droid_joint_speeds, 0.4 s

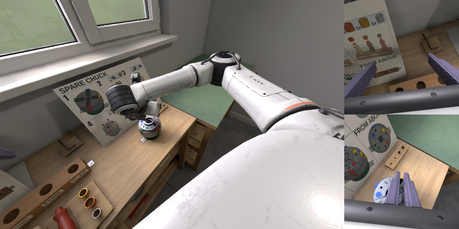R joints 89 27 -95 109 -124 110 125, 509 -193 125, 44 -47 -77, -73 -68 0, 9. L joints 67 67 -53 125 -120 91 60, 506 322 193, 57 10 -82, 17 -98 0, 128. Torso joints 312. Base. Camera 137 -45 503, 58 -40 -71, -56 -83 0

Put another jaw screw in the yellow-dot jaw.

[0.02, -0.01, -0.13, -0.02, 0.00, -0.10, 0.07, 1.00, -0.01, 0.00, -0.01, 0.00, -0.01, -0.01, 0.00, 0.00, 0.005, 0.000, 0.000, 0.000]
